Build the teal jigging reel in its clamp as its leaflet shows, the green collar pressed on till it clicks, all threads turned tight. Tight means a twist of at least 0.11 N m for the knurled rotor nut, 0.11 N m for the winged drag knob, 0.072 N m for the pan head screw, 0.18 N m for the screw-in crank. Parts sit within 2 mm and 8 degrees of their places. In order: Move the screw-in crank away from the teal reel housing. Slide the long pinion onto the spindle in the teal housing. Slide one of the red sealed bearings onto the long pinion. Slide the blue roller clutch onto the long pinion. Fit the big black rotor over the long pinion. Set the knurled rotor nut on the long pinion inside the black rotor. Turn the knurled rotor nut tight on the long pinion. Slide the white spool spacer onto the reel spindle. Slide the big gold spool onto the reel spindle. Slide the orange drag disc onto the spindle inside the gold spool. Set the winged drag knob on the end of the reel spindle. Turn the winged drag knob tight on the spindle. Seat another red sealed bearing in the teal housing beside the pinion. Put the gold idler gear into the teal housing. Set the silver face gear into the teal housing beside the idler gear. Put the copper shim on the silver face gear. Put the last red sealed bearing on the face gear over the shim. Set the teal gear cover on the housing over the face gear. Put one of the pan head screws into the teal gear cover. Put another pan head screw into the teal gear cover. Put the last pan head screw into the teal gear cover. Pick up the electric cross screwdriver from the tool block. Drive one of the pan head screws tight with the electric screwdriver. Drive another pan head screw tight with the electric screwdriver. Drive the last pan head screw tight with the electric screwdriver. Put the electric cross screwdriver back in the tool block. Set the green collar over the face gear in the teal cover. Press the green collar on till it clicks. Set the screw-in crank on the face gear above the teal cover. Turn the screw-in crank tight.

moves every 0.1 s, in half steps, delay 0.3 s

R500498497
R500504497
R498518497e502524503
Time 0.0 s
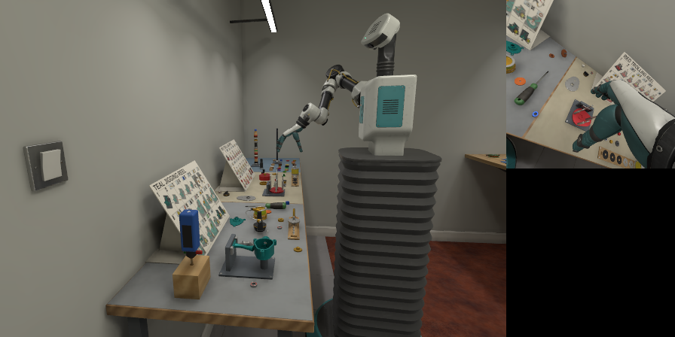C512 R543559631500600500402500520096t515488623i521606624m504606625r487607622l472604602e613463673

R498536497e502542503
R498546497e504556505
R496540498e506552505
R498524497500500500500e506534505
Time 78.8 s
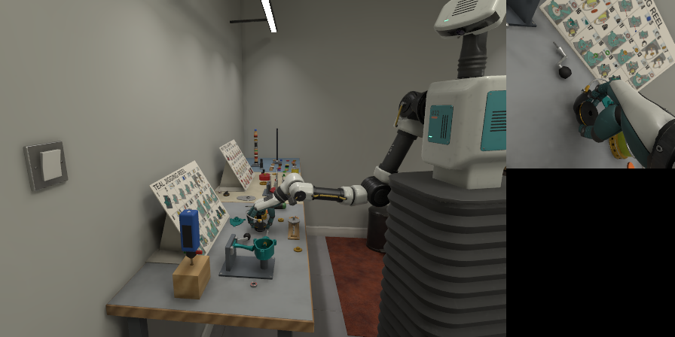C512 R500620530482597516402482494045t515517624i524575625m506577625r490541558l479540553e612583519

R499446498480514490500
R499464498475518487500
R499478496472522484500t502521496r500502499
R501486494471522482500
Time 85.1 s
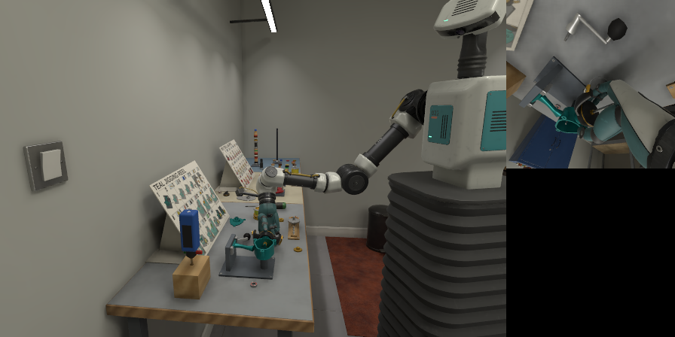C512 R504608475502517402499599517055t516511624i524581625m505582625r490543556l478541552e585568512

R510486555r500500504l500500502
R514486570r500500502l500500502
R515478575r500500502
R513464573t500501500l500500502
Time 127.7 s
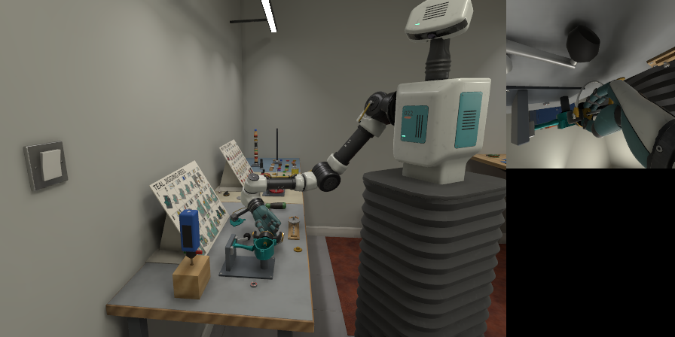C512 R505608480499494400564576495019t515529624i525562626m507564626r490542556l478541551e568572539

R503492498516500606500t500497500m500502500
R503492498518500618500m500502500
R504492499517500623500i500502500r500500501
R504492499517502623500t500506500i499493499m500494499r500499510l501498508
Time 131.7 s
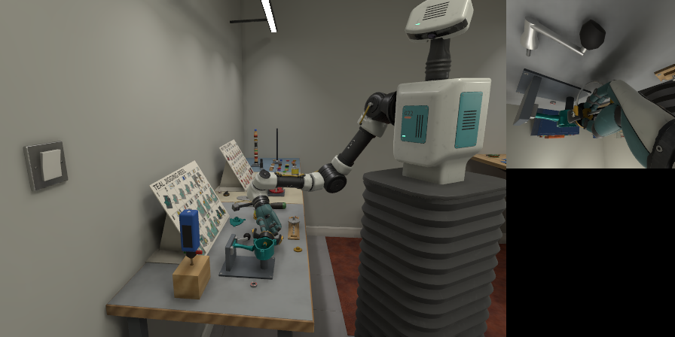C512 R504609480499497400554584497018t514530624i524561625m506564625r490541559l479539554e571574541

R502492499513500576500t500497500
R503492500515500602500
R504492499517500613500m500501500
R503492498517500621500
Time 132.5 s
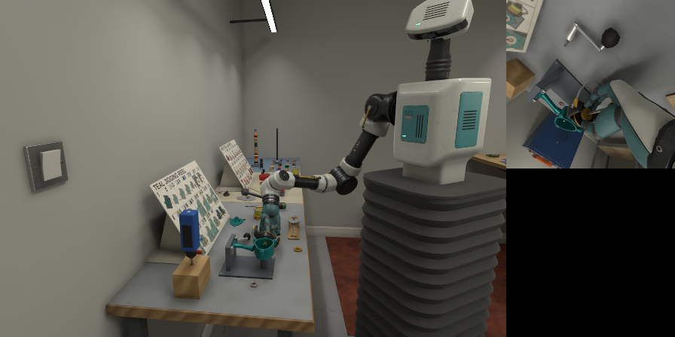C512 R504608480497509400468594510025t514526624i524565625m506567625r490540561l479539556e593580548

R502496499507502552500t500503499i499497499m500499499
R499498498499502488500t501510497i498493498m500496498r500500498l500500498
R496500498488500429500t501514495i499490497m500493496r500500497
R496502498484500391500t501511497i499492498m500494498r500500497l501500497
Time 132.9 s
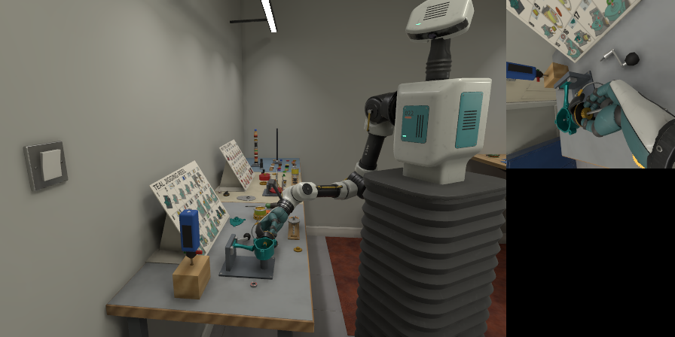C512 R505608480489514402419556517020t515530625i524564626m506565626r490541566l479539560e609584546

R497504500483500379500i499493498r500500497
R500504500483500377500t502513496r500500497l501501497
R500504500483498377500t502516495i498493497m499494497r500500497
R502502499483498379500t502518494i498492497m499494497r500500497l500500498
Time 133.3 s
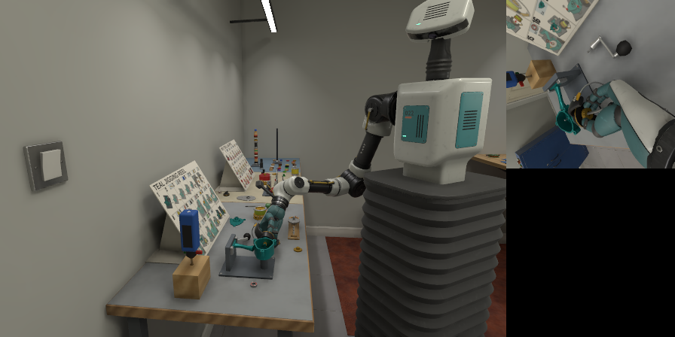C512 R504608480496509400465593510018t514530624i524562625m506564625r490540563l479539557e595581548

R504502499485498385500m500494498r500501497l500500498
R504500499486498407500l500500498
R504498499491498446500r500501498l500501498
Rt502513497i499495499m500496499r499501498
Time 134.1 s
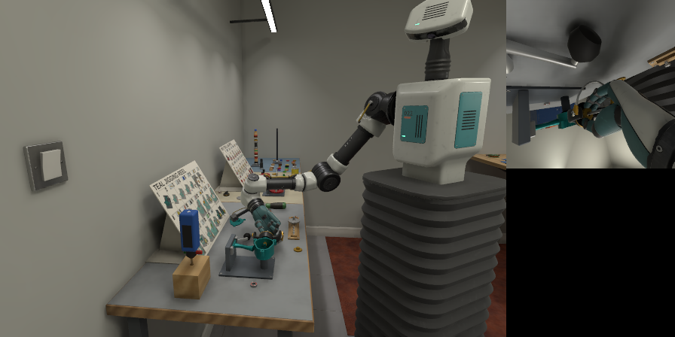C512 R504608480499494400565576495018t514530624i524562625m506564625r490542557l478541552e568572539

Rt500504499i499498500m500499500
R503496498502500506500t500499500i500502500m500501500r500499501
R502494499507500538500t500497500i500504500m500503500
R502492499512500574500t500497500m500504500
R502492499514500603500
R504492499515500615500
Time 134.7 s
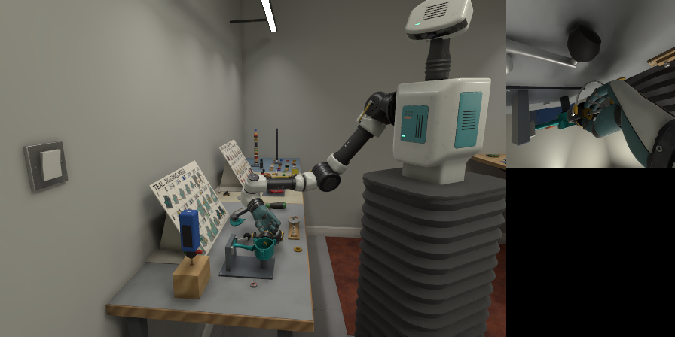C512 R504608480499495400562578496021t515528624i524563625m506565625r490542556l478542551e570573540

R504492499518500622500t500498500
R505492496518502622500t500500501i500499500m500500501r500500502l500499502
R505492496517502623500t501504500i500495500m500496500r500499509l501497509
R505494496517502623500m500495500
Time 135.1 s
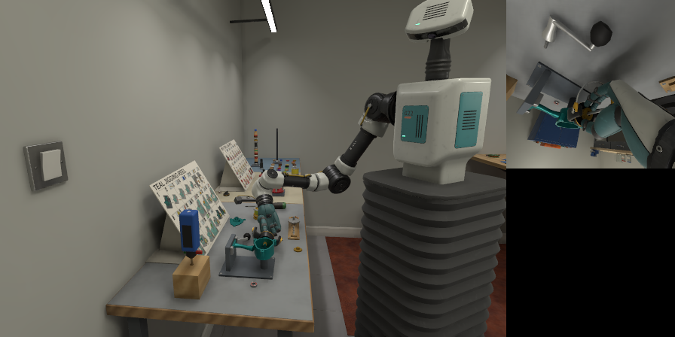C512 R504608480500505400499600505026t515526624i524566625m506568625r490542557l478542551e588579548

R503496498515502595500t500501500i499499500m500495500
R502496499509502551500t500505499i499497499m500498499l500500501
R498496497499502488500t501511497i498493498m500496498r500500498l500501498
R496498498488500429500t501515495i499491497m500494496r500500497l501500497
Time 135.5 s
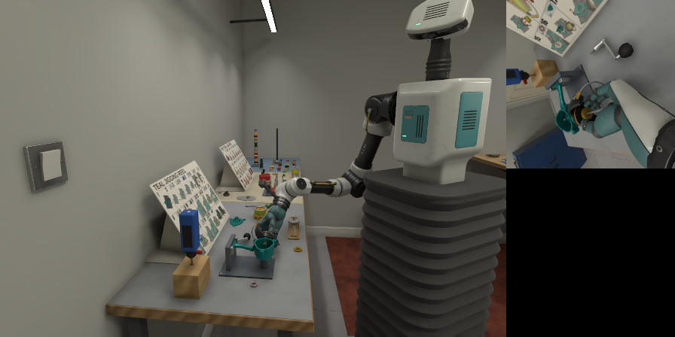C512 R505608480491513401427566515022t515528624i525564626m506565626r490540565l479539559e608583546

R494500499483500392500t501511497i499493498m500495498r500500497l501500497
R497502500483500379500t503512497i499493498m499494498r500500497l501500497
R497504500483500377500t503514496i498493498m499493498r500500497
R500504500483498377500t503517495i498492497r500500497l500500498
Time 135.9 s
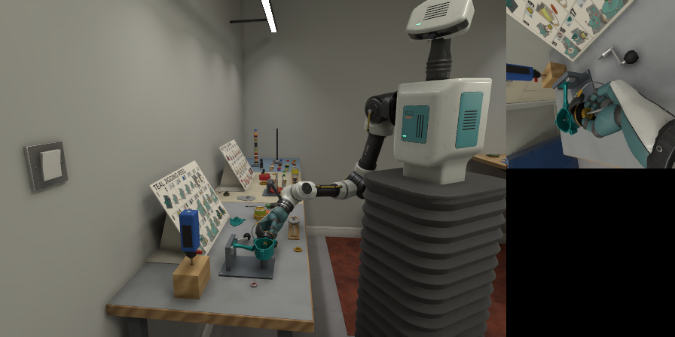C512 R505608480493512401439578513018t514531623i524563625m507565625r490541563l479539557e600582548

R500502500483498379500r500500497l500500498
R503502500485498385500l500501498
R504500499488498406500t502511497i500496499m500497499l500500499
R504498499492498443500t501502500i500499500m500499500r500500501l500500501
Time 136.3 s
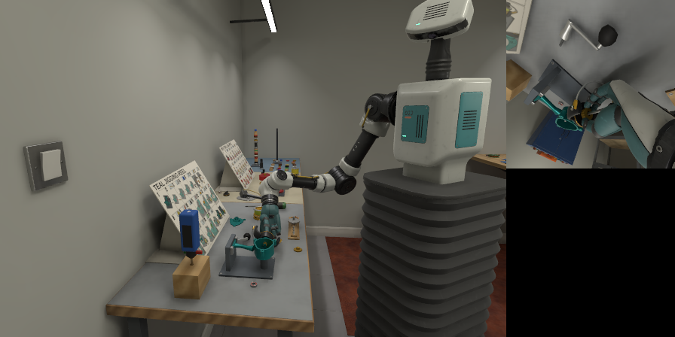C512 R504608480499502400516599502018t514530624i523562625m506563625r490540560l479539554e579576545

R503496498500498493500t500498500i500502500m500502500
R502494499508500547500t500497500i499503500m500503500
R502492499513500586500
R504492499515500607500i500501500
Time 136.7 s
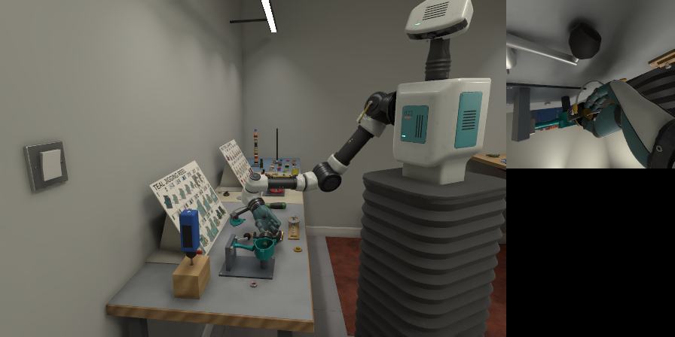C512 R504609480499494400564577495020t514529624i524563625m506564625r490540559l479539554e569573539

R503492498516500616500
R503492498517500621500
R505492496518502622500t501504500i500496500m501496500r500500507l500500506
R505492496517502623500
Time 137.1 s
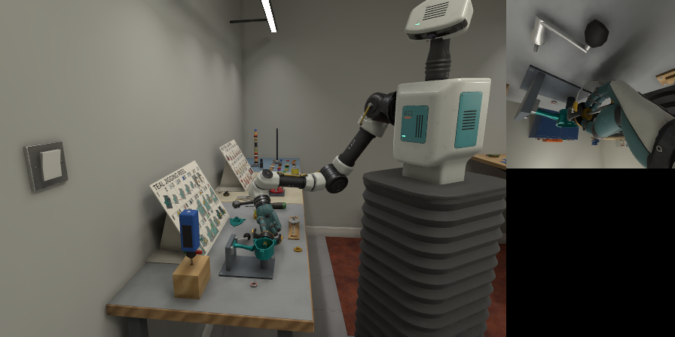C512 R504608480500503400513599503024t514527624i523566625m506566625r490540559l479539554e584578547

R505494496516502619500t501504500i500496500m500495500
R502494499512502584500i500498499m500499499l500500501
R502496499507502535500t500509498i499495499m500495498r500500498l500500498
R498498497496502468500t501515495i499492497m500492496r500500497l501500497
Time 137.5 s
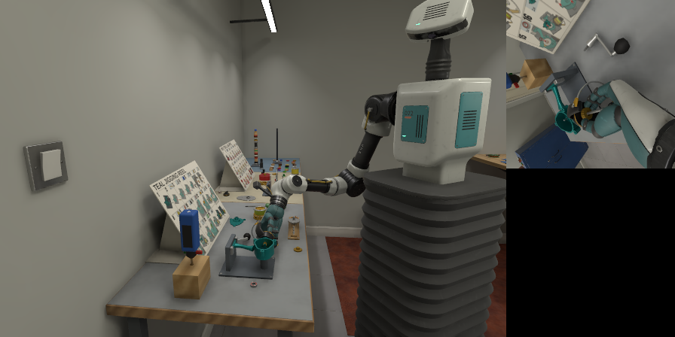C512 R505608480493512401437576514021t515529624i524564626m506565626r490540566l478539559e605583546

R496500498485500415500t502516495i499491497m500491496
R494502499482500385500t502517495i499490497m499489496r500500497l501501497
R497502500483500377500t503517495m499490497r500500497
R499502498483500377500l500500498
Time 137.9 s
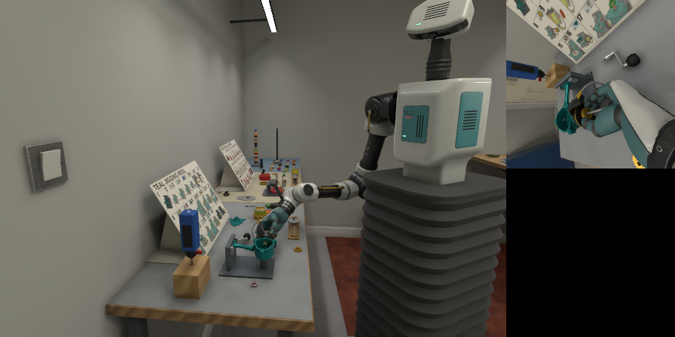C512 R505608479491513401429569515018t514531624i524563625m506564625r490540564l479539558e603583547

R500502500483498377500m500492497r499500497l500500498
R502502499482498382500
R503502498485498388500i498493498r500500498l500500498
R503500498488498416500t501508498i499497499m500496499r501500500l500500499
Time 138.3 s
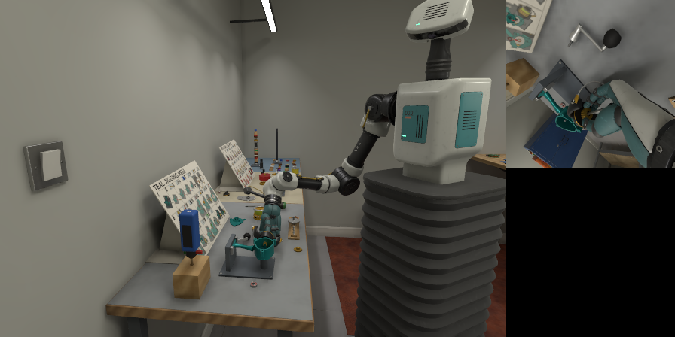C512 R504608480498504400502600504017t514530624i524562625m506563625r491540561l479540555e582577546

R503498498494498456500t500499500i500501500m499500500r500500501l500500501
R503496498501498512500t500498500i500502500m500502500
R502492499508500559500t501497500i500504500m500504500
R502492499514500593500
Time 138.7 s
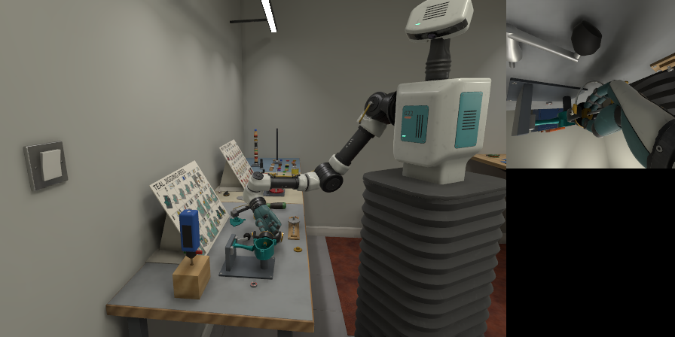C512 R504609480499495400563578495019t514529624i524562625m506563625r491540559l479540553e569573539

R503492498517500611500t500498500
R503492498519500619500t500498500
R505492496518500622500
R505492496517502623500t501504500i500496500m501495500r500500506l501499505
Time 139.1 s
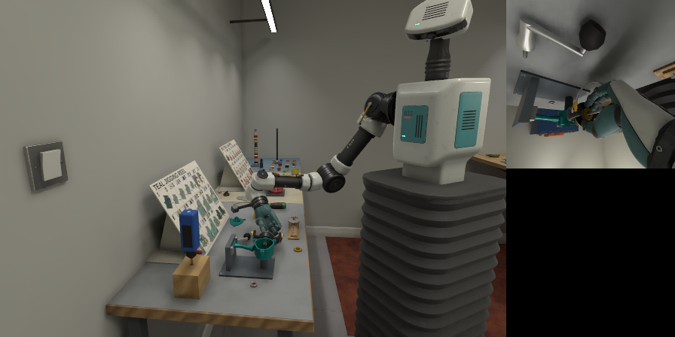C512 R504608480500501400526596501025t514527624i524566625m506567625r490540560l478540554e581577546

R505494496517502623500
R506496498516502609500i500496500m500498500
R503496498510502568500t500501500i499499500m500498499
R499498498501502514500t500507498i499496498m500494497r500500499l500500499
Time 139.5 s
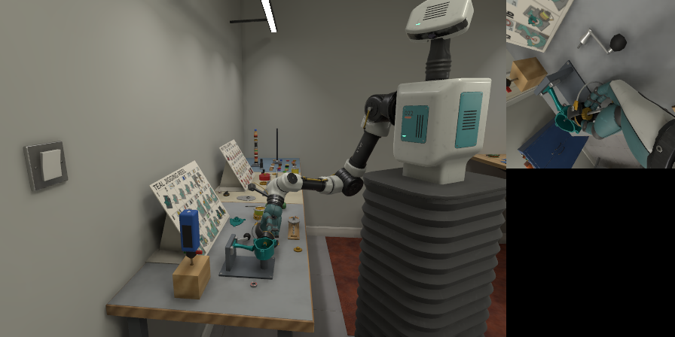C512 R505608480495511401447584512022t515528624i524565625m506565626r490540563l479539557e602582547

R496498498492500451500t501513496i498492497m500490496r500500497l500500497
R496500498485500405500t501517495i499491497m499489496
R497502500482500382500r500500497l501501497
R497502500483500377500r500500497
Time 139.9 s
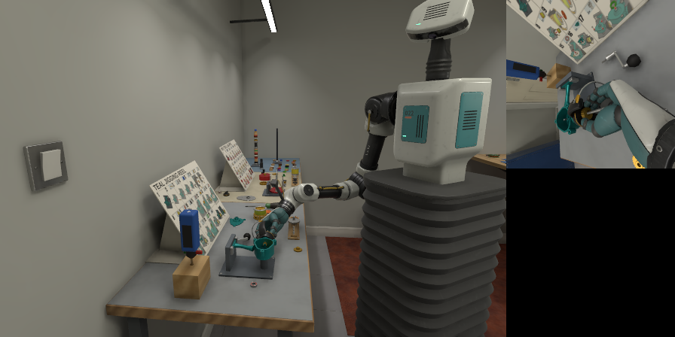C512 R505608480490513401423561516019t515530624i524564625m506565625r490540565l479539558e606583546

R499502498485498375500m500491497l501501498
R502502499484498378500r500500497l500500498
R502502499484498384500
R503502498484498394500r500501497l500500498
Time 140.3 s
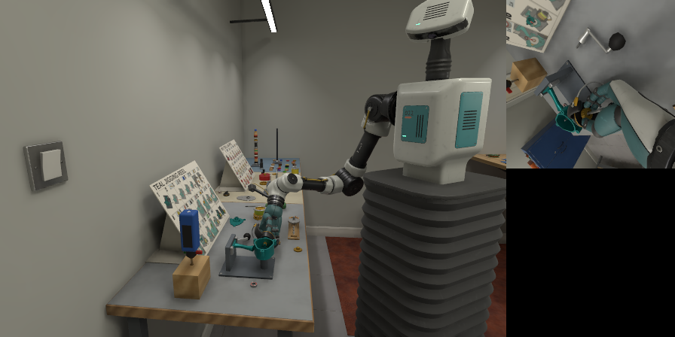C512 R504608480498506400488599506018t514530624i524562625m506563625r490540561l479540555e586578547

R503500498489498430500
R504498499496498468500
Rt502512496i499496499m500494497r499501499l500501499
Rt502513496
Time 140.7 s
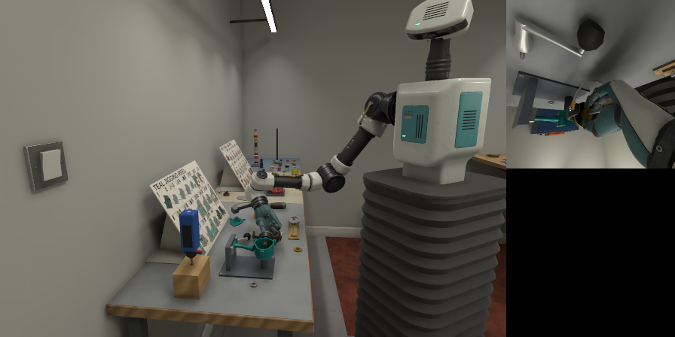C512 R504608479499495400559581496018t514530624i524562625m506563626r490541558l479540552e569573540

Rt502514496r500501499l500501499
Rt501514496i499495499
Rt500507498i499497499m500497499
R502496499t500499500i500501500m500501500
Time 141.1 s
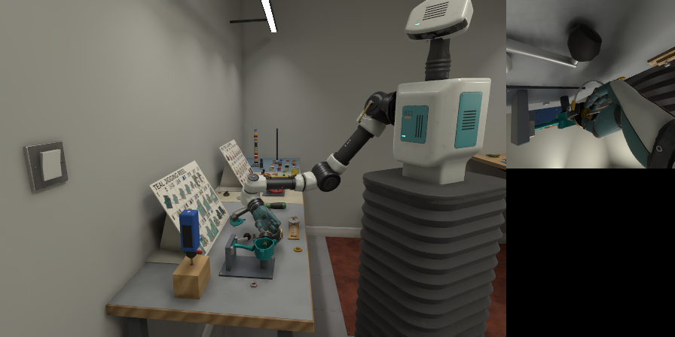C512 R504608480499494400564576495018t515529624i524563625m506563625r490542557l478541551e568572539

R502496499504500525500t500498500i500502500m500502500r499500500l500500501
R502494499509502561500t500497500i500503500m500503500
R502492499514502593500t500498500
R503490498516500609500
R503490498518500618500
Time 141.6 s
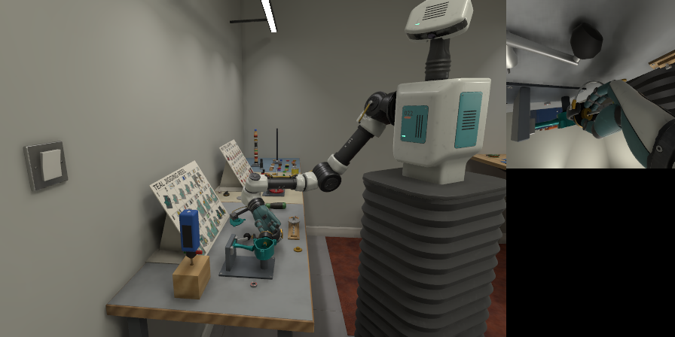C512 R504609480500497400550587497023t515527624i524565625m506565625r490542556l478542552e572574542

R505490496518500622500
R505492496517502623500t500504501i500497501m500495500r501498510l501498508
R505494496517502623500
R503496498516502609500t500505500i500495500m501500500
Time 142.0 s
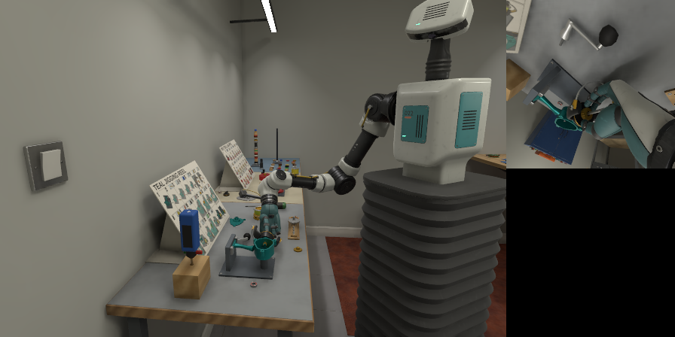C512 R505608480498508400476597508025t515526624i524566625m506567625r489542556l478542552e591580548

R500494497511502570500i499499499
R498496497502502516500t501506498i499495498m500495498r500501499
R498500497492502451500t502512497i499492498m499489497r500500497l500500497
R496502498484500404500t502513496i499491498
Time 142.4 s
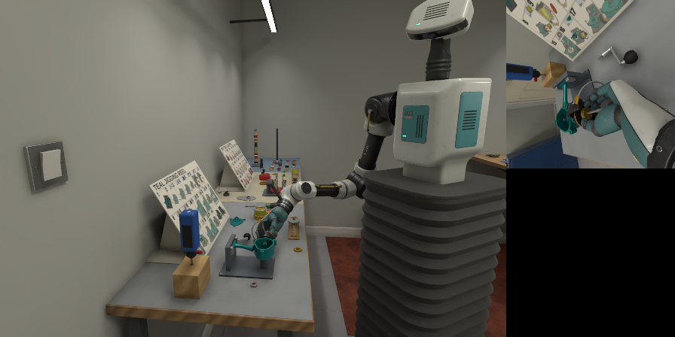C512 R505608480490514402420557517021t515530625i524565626m507566626r490540566l479539560e608584545

R496502498483500379500i499493498r500500497l501500497
R498502497482500375500t502515496i498493498r500500497l501501498
R499502498483498377500t502517495i498493498m500491496l501501498
R502502499482498378500t503519494i498492498r500500497l500500498
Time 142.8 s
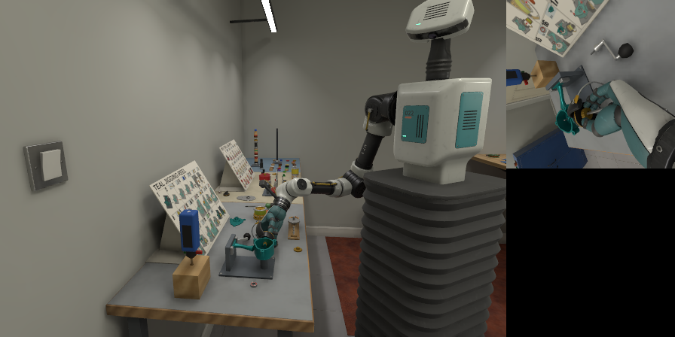C512 R504608480495509401458590511018t515530624i524562625m506563626r491540563l479540557e597581548

R503502498484498384500t503520494m500491496l500500498
R503500498485498393500r499500497l500500498
R503498498491498429500l500501498
R503496498496498468500
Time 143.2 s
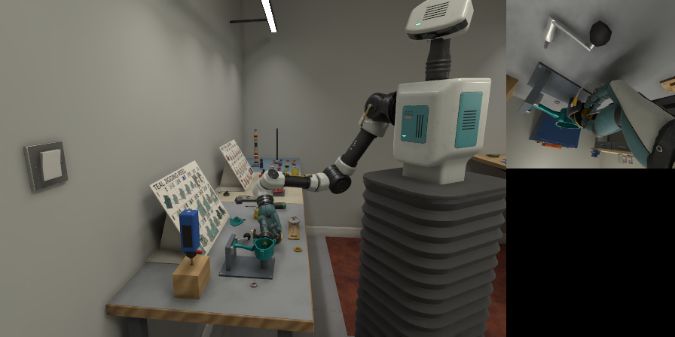C512 R504608480499499400537593499018t515530624i523562625m506563625r491540560l479540554e576575544

Rt503518495i499493498m500492497r500501499l500501498
Rt502516495i499494498
Rt502514496i499494498m500493497r500501499
Rt501511497i499495499m500495498
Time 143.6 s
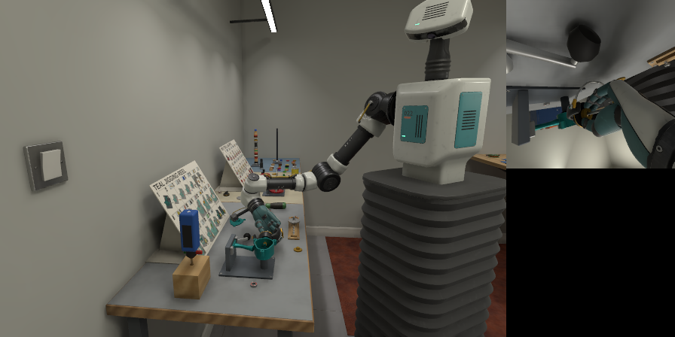C512 R504608480499495400565576495018t515530625i524562626m506563625r490540557l478541552e568572539

Rt500504499i500498499m500498499
R502496496500500507500t500499500i500501500m500501500r500500501l500500501
R502496496507500538500t500497500i500503500m500503500
R500494497512500574500t500495500i500505500m500504500
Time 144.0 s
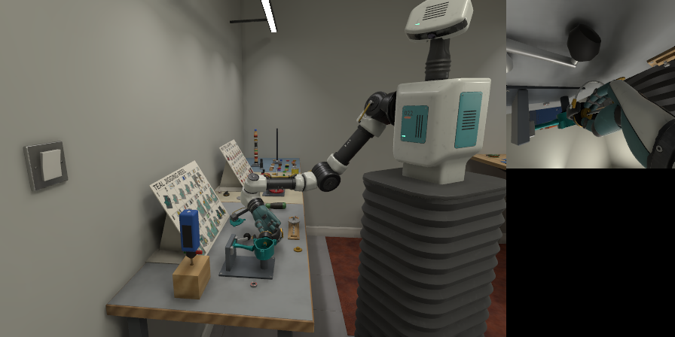C512 R504608480499495400564576495019t515530625i524563626m506564625r490541557l478542551e568572539

R503492498515500602500t500496500i500504500
R503490498515500615500m500503500
R505490496518500622500t500497500
R505492496518500625500t500500501i500498500m500499500r500499502l501499501
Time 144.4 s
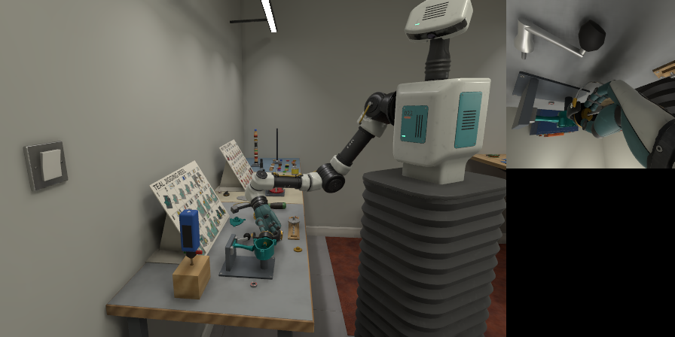C512 R504608480500501400529596501025t515527624i524567625m506567625r490541558l478542552e578576544

R505492496518500625500t500504500i500494500m500495500r500499509l501497508
R505494496517502623500
R505494496513502596500t500506500i500494500m500498500
R502496496507502552500t500502499i500498499r500501501
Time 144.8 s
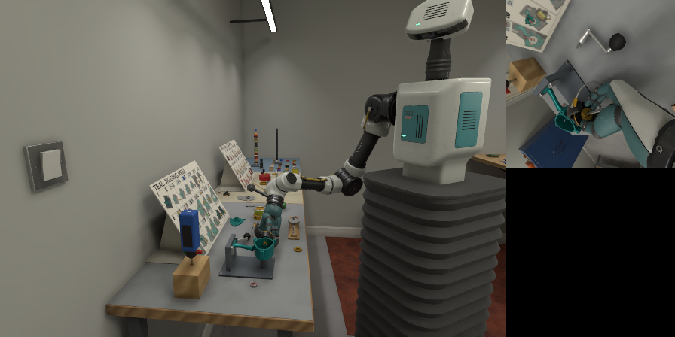C512 R505608480496511401449585512024t515527625i524565626m506566625r490540561l479540554e599582548

R498496497499502488500t500508498i499494498m500495498r500501498l500501499
R496498495489500430500t501514496i498491497m500491497r500500497l501500497
R496500498484500394500t502518495i498490497m499490496r500500497l501500497
R496502498483500379500r500500497l501500497
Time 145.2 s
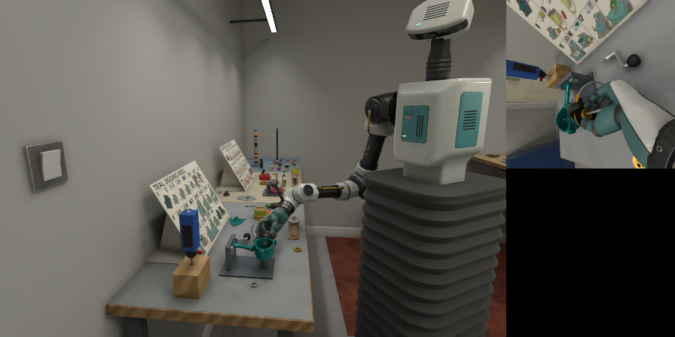C512 R505608480490514401422561516019t515529624i524563626m506564626r490540566l479539559e608584545

R499502498485500375500r500500497
R500502497485498375500t504518494m500492497r500500497l500500498
R502502499483498379500r500500497l500500498
R503502498483498387500
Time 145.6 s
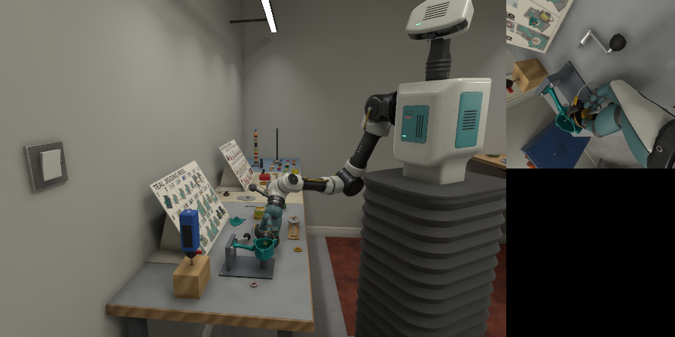C512 R504608480497506400485599507017t514530624i524562625m506563625r490540562l479539556e589579548

R503500498486498407500m500493497r500501497l500501498
R503498498493498445500
hold
Rr499501499l500501499
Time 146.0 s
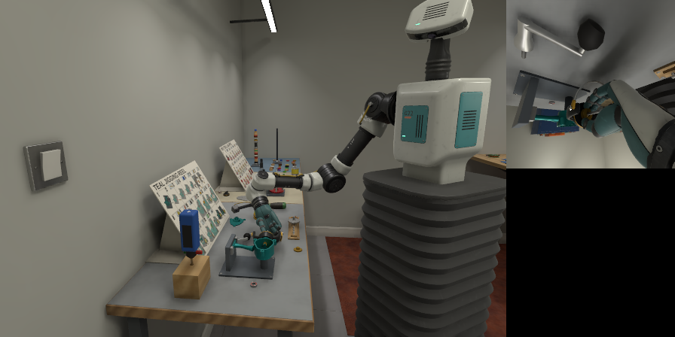C512 R504609480499496400557582496018t514529624i524561625m506562625r490540558l479539553e571573541

R503496498500500500500
hold
Rt502515496i498493498m500494498r500501499l500501499
Rt501506498i499497499m500497499
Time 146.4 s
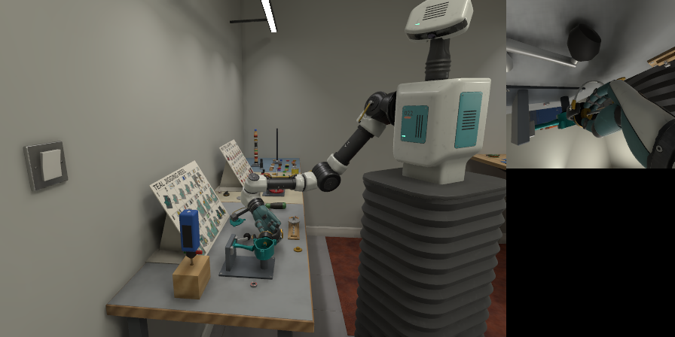C512 R504608480499495400564577495017t515530624i524562625m506563625r490542557l478541552e568572539

Rt500499500i500501500m500501500r500499500l500499500
R500496497505500529500t500497500i500503500m500503500r500499501l500499501
R500494497510500568500t500496500i500504500m500504500
R502492499514500600500t500497500
